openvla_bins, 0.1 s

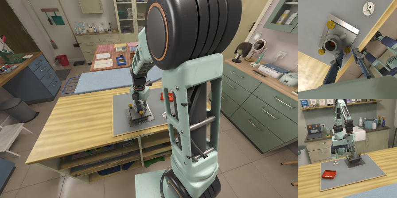R -51 71 672, -1 72 69, 89 33 -33, 35. Base. Camera 649, 0 -72 -69

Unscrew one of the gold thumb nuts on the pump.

128 130 130 128 128 128 53 128 128 128
